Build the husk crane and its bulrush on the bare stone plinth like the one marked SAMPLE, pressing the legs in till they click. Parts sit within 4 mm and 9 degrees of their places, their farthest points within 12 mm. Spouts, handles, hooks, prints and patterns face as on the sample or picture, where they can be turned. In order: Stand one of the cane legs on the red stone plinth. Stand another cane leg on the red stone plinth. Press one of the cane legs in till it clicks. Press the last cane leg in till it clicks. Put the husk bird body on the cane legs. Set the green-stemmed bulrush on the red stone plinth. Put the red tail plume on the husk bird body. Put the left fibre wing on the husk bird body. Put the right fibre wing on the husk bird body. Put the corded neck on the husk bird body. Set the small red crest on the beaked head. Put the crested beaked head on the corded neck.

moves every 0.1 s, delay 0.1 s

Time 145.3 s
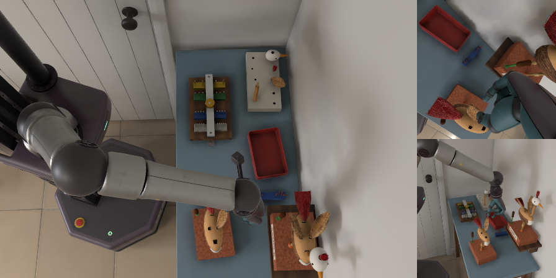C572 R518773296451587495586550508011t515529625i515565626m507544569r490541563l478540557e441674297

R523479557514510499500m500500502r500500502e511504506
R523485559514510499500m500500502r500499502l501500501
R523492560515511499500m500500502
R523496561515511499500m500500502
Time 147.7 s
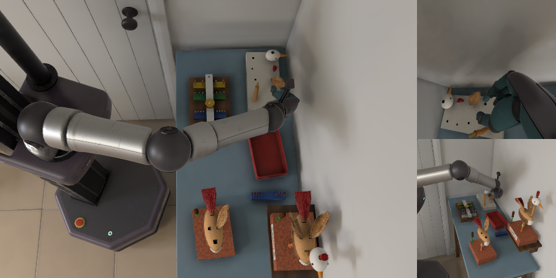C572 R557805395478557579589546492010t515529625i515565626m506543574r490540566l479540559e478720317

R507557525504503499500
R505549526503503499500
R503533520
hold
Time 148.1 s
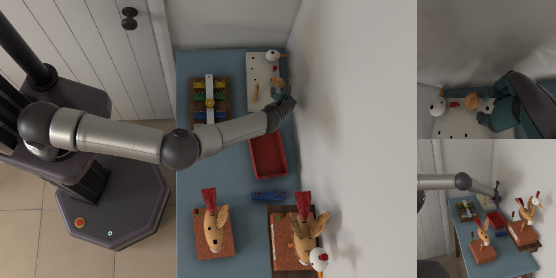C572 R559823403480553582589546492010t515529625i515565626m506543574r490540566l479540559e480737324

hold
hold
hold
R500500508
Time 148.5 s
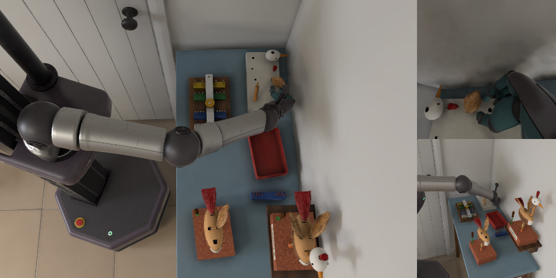C572 R560826405481553583589545491010t515529625i515565626m506543574r490540566l479540559e481739325

R501500515501499500500
R501500519
R501500518
R500499511500500500500
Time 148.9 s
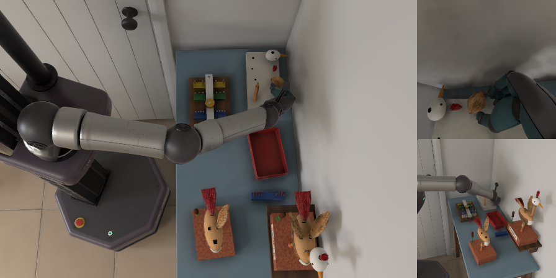C572 R560826409480553583589546492010t515529625i515565626m506543574r490540566l479540559e481740329

hold
hold
R499498500
hold
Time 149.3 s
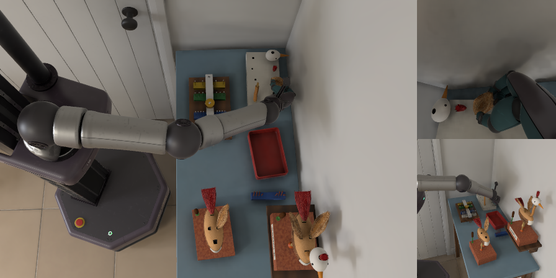C572 R560826412480553583589546492010t515529625i515565626m506543574r490540566l479540559e481740330

hold
hold
hold
R499498498
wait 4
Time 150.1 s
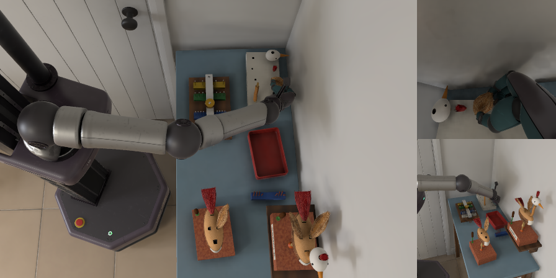C572 R560826411480553583589546492010t515529625i515565626m506543574r490540566l479540559e481740330

R499499500t500506500i500494500
R499499501
Ri501493500
Rt500505500i501493500
Rt500505500i501493500
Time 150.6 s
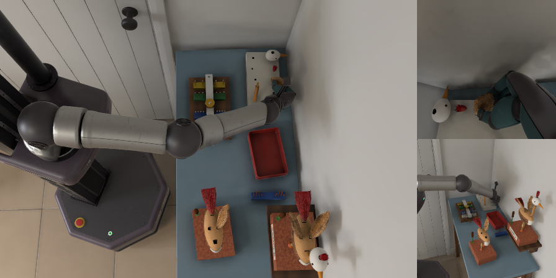C572 R560826412480553583589546492001t515535625i516557626m506543574r490540566l479540559e481740331

Rt500501499
Rt500505498i501493497r500500499
Rt501510497i502490496m500500497r500500497l500500498
Rt501514496i502489495
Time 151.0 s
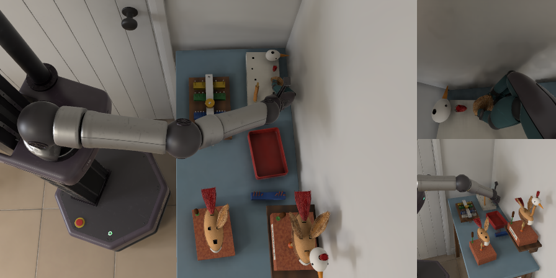C572 R560826412480553583589546492000t515535625i516555626m506543573r490540565l479540559e481740331

R499498500t501513496m500500497r500500497l501500497
R499496500i502487496m500500497r500500497
R499494500m500500497r500500497l501501498
R499489499m500500497r500500497l500500498
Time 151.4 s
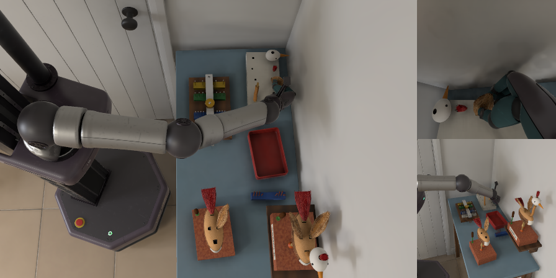C572 R560826412480553583589546492000t515536624i517555626m506543569r491540562l479540555e481740331

R498485499
R499481499i501487495m500500497r500500497l500500498
R498478499
R498472498500501500500
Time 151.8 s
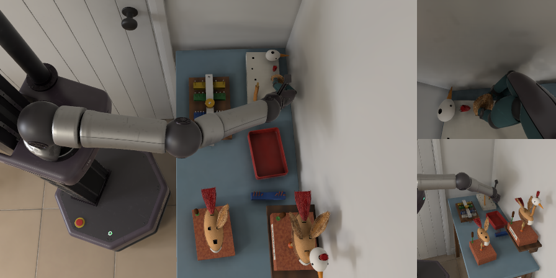C572 R560821412480553583589546492000t515536624i516555626m506544566r491540558l479540553e481735330

R495467496500502500500t502512496m500501497r499501498l500501498
R491460491500505500500
R484456486500509500500
R476452478501514500500m500501499r500502499l500501499
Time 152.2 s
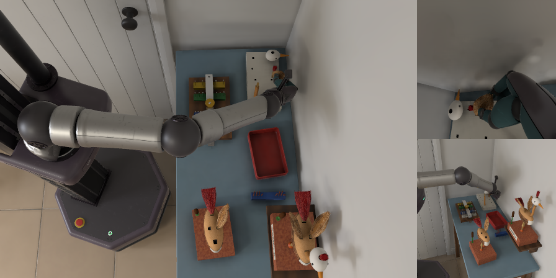C572 R559810410484553584588546488000t515536624i516555626m506545563r490541557l478541551e480722326

R469449472501518499500
R465448467501520499500
R463447465500521500500
R462448464500522500500
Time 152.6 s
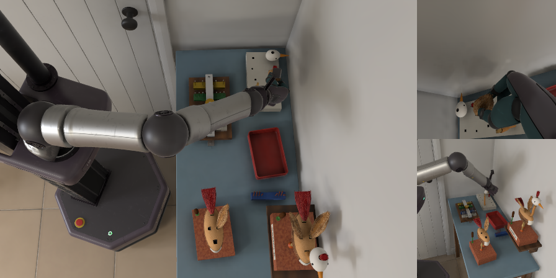C572 R550793401503552585584545470000t515536624i516555626m506545563r490542556l478542551e472698321

R462448464500523500500
R463451464501523500500
R464455465501523500500
R466462465501523500500e450447526
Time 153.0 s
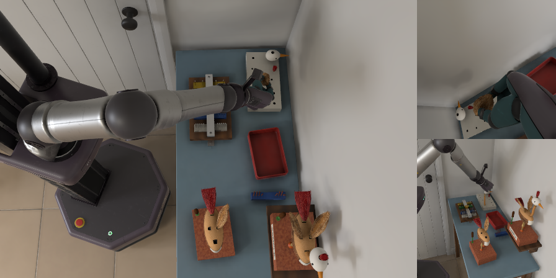C572 R539777389524552582574545450000t515536624i516555626m506545563r490542556l478542551e457675324

R468468466500523500500e452454531
R470476466500524499500e457463532
R472482466501524499500e462471530
R474490465501525499500e469479527
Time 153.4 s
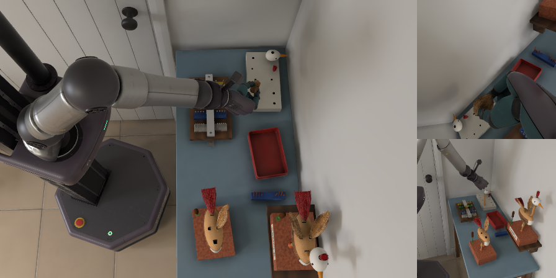C572 R530769377545551573558545432000t515536624i516555626m506545563r490542556l478542551e442662333

R475494465501525500500e475485524
R476498466500525500500e479488521
R477499468500524500500e483491518
R483500476500517500500e489495513
